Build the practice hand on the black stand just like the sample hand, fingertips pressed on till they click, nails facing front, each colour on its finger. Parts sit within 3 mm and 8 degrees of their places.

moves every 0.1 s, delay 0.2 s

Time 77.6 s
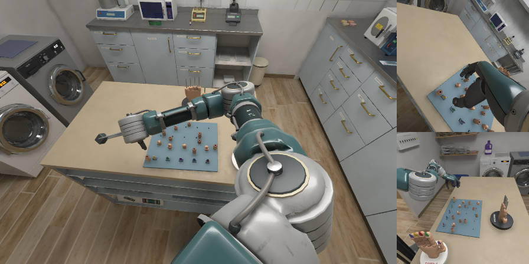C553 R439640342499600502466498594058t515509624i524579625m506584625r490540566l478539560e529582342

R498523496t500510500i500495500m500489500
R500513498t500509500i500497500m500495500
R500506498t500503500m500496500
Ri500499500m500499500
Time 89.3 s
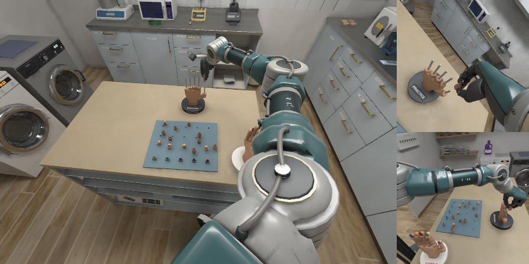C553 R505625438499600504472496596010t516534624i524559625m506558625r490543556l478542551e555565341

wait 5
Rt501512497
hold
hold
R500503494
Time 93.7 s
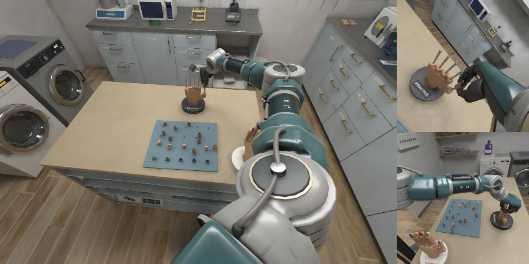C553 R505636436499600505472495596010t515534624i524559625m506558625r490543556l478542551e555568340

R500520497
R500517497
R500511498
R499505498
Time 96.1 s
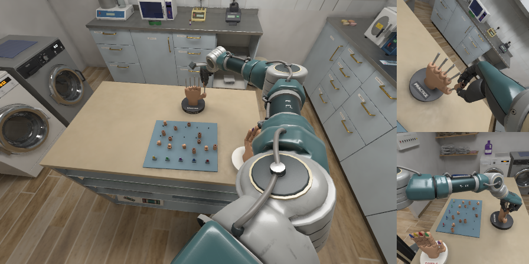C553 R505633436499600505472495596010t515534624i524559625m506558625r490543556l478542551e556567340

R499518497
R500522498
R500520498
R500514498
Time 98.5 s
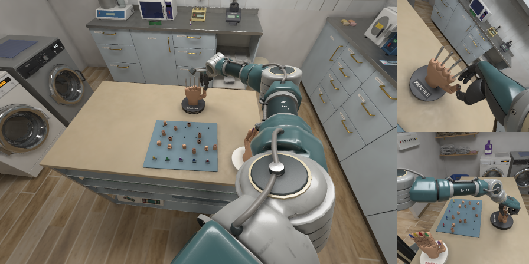C553 R505635435499600506472494596025t515527624i524567626m506567625r490540564l479539559e556567340

R495467475m501501501
R494485466499499500500
R493502454
R491513445499499500500
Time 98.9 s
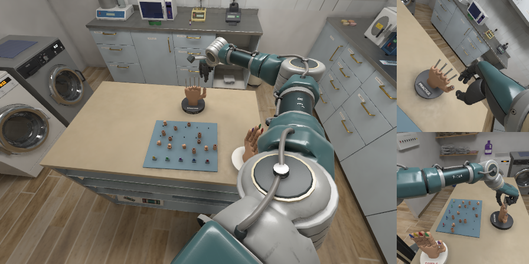C553 R504621429499600506472494596026t515527624i524567626m506567625r490540566l478539560e562562338

R490523438499498500500
R489527437499497500500
R489530437
R489530438499498500500
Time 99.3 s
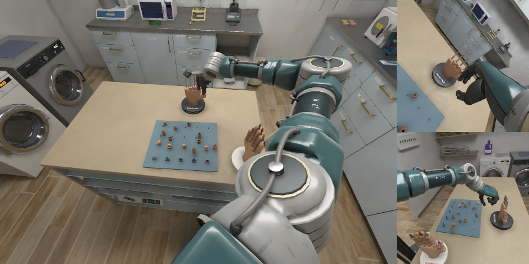C553 R500627407499600505470495595026t515527624i524567626m507568626r490540566l478539560e572559332

R489531438498498500500
R489530438499497500500
R489530438499497500500
R490530439
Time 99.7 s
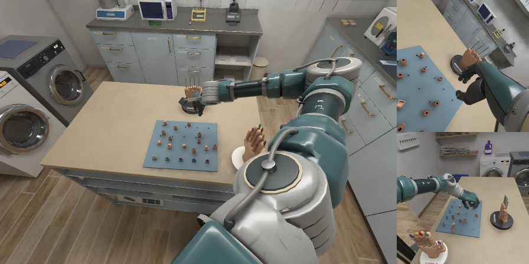C553 R496641380499600504467496594026t515527624i524567626m507568626r490540566l478539560e577558329

R491529444499499500500
R491527449499498500500
R493524460e488513506
R495522470
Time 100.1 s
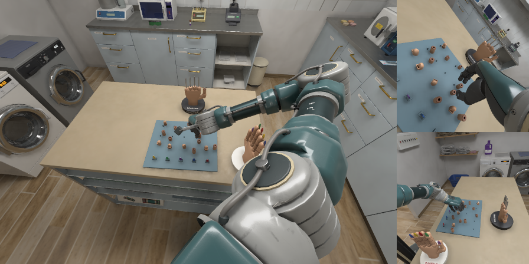C553 R492651360498600504465496594026t515527624i524567626m507568626r490540566l478539560e575562330

R497517483
R499513491
R500506497
hold
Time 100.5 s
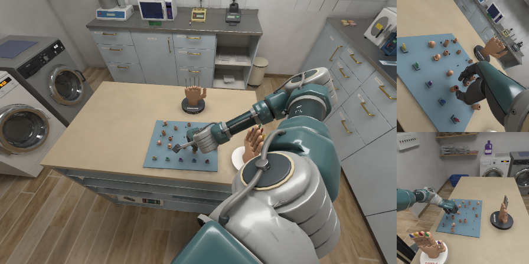C553 R491660349498600503464497593026t515527624i524567626m507568626r490540566l478539560e571567333

hold
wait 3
R500500500
hold
R500499500
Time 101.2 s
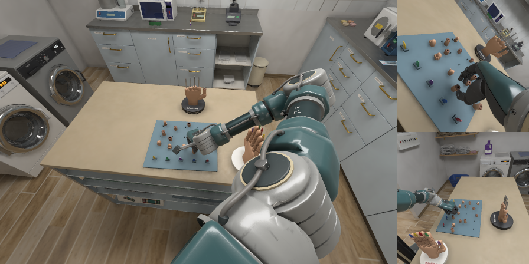C553 R491661349498600503464497593026t515527624i524567626m507568626r490540566l478539560e570568333

R500499499
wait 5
R501503500
R501508501501500499500
R502514501
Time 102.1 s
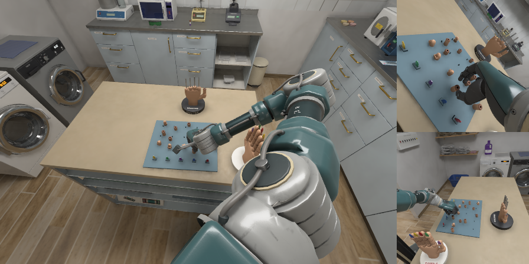C553 R491661349498600503464497593026t515527624i524567626m507568626r490540566l478539560e570568333

R501517500
R501514500
R500509498
R500504499
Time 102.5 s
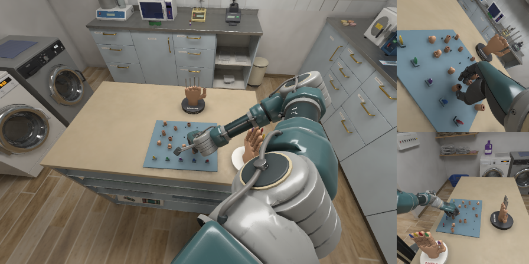C553 R491666350499600503464497593026t515527624i524567626m507568626r490540566l478539560e569571333

hold
hold
R500499498
hold
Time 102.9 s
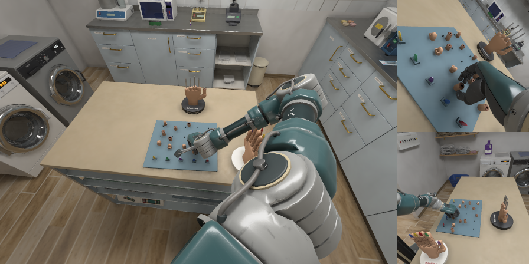C553 R491669350499600503464497593026t515527624i524567626m507568626r490540566l478539560e568572333

hold
R500500499t500501501i500496500m500496500
Rt500504501i500494500m500494500
Rt500504500i500493499m500494499
R500500498t500506500i500493500m500494500
Rt500505500i500494500m500495500
Rt501500500i499500500m500495500
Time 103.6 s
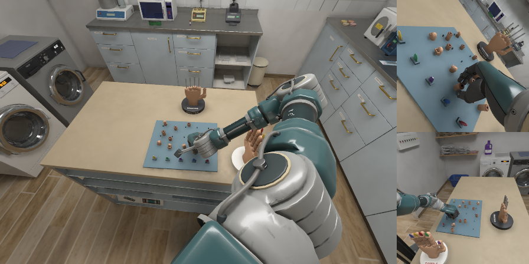C553 R491669350499600503464497593017t515530625i524561626m507562625r490540566l478539560e568572333

Rt501503499i499497499m499499499
Rt501509497i499495498m499497498r500500499l501500499
Rt501514496i499492498m499496498r500500497l501500497
Rt501514496m500495498
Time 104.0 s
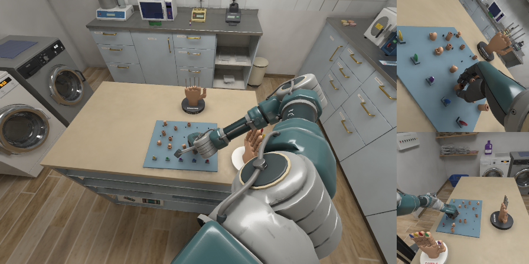C553 R491669350499600503464497593013t515530625i524559626m507558626r490540566l478539560e568572333

Rt500513496i498492497r500500497l501500497
R500496499m500494497r500500497
R500490499l500500498
R499481505t501513496r500500497l500500498
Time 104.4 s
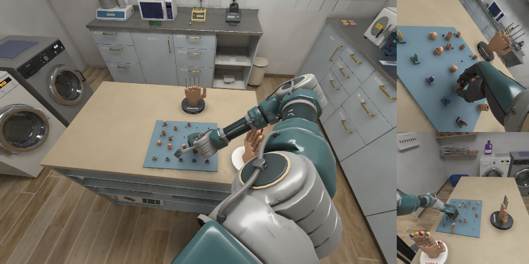C553 R491669350499600503464497593010t515533624i524557626m506558625r490540563l479539556e568572333

R498474515t501514496l500500498
R495469530500498501500r500501497l500501498
R494466544500495501500l500501498
R492464555500492500500
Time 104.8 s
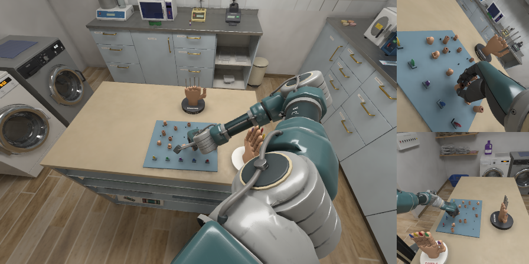C553 R491663353499600504464496593010t515533624i524557625m506558625r490540559l479539554e570569333

R492464560500491500500
R491464561500491500500r500501499l500501499
R492464561500490501500
R491464560500489501500
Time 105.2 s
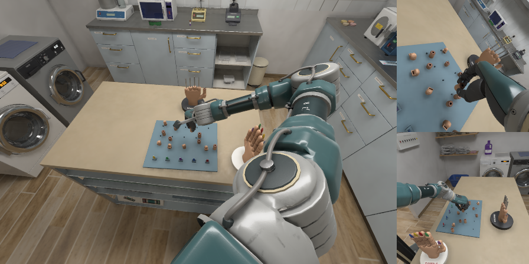C553 R488649374499600503455497589010t515533624i524557625m506558625r490540557l479540552e572563332

R492464561500489500500r499502499
R491465560500489500500e475500514
R491464560501490500500
R492465558501491500500
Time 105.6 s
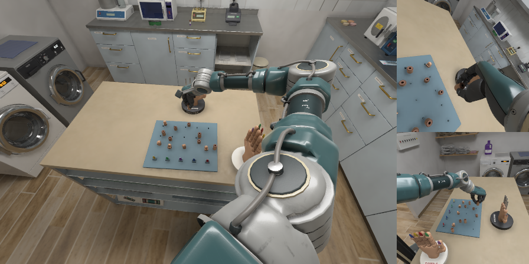C553 R484635399498600502443497582009t515533624i524557625m506558625r490542556l478541551e567562335

R493468554501492500500
R494473547501493501500
R495479539501495500500
R496488527501497500500
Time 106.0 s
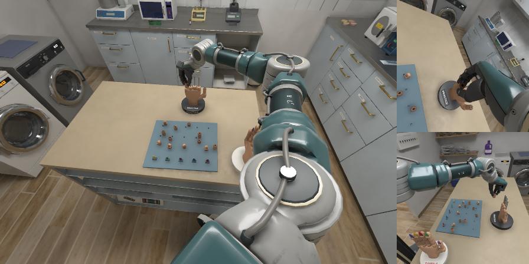C553 R481621423498600502433497574010t515533624i524557625m506558625r490543556l478541551e552563342

R498495516
R500501506
hold
hold
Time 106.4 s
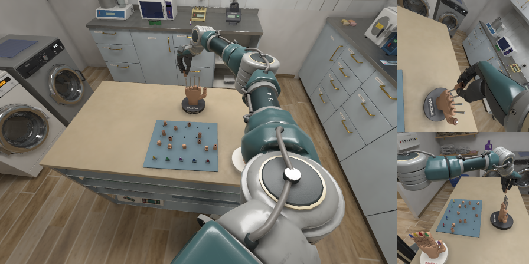C553 R479616437497600502430496571010t515533624i524557625m506558625r490543556l478541551e536563345

hold
Rt500514496m500494498l500501500
hold
hold
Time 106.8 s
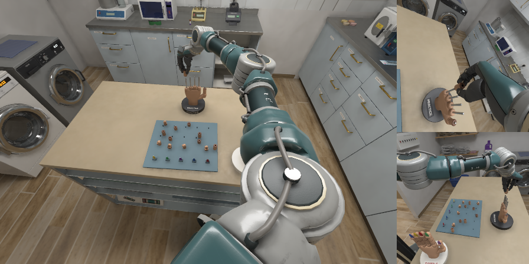C553 R479616437497600503430496571010t515533624i524557625m506558625r490543556l478541551e535564346

hold
R501498496
hold
hold
